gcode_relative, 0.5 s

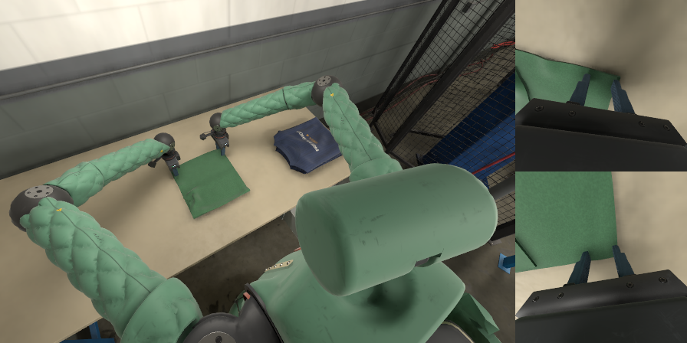R 858 -150 822, 0 0 -100, 100 2 0, 41. L 855 113 822, 0 0 -100, 100 2 0, 39. Base. Camera 110 204 1828, 43 -37 -82, -54 -83 9

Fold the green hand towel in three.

T1 G91 G1 X-1.0 Y0.2 Z-1.7 A-0.2 B0.0 C0.0 S37.8
T2 G91 G1 X-0.1 Y0.4 Z-2.1
